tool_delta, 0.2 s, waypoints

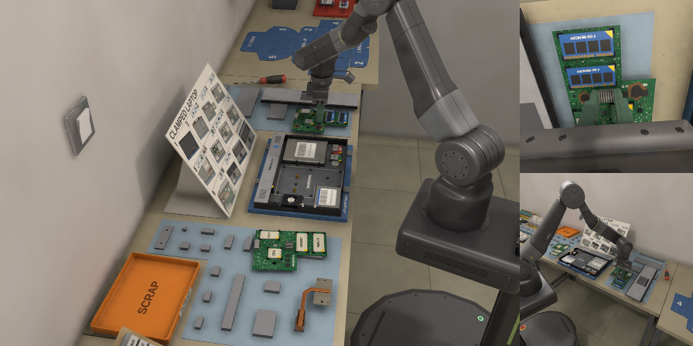R 172 916 1504, 0 100 0, -18 0 -98, 20. Base. Camera 1744, -1 60 80, 100 2 0

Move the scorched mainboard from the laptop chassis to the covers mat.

R500500510500500499480 B500500500
